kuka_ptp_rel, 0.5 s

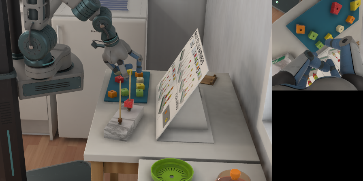R joints 121 -87 -6 141 -21 28 -9, 286 -219 107, 39 12 -91, 91 -23 36, 4, tips 0 29 121, 40 0 158, 0 51 158, -14 0 157. Torso joints 543. Base. Camera -301 -1711 810, 35 83 -43, 92 -38 2

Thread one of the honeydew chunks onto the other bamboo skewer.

PTP_REL {A1 2.23, A2 -1.15, A3 10.03, A4 2.13, A5 -1.32, A6 -12.02, A7 -10.68}
GRIP(4.2)
SET_torso({t1 -1.8})
